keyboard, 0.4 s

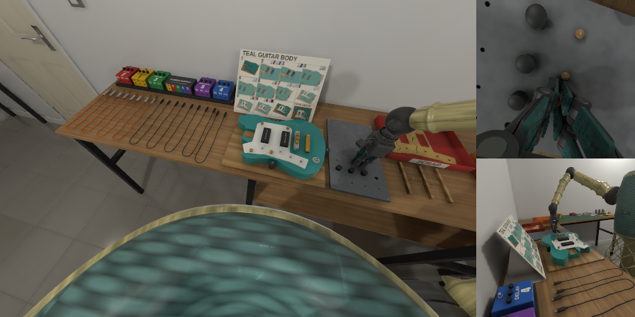R 520 602 404, 0 100 -1, 25 1 97, 6. Base. Head 7 55. Camera 635, 0 82 57, 100 0 0

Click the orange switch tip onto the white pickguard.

> a3 r44 x6
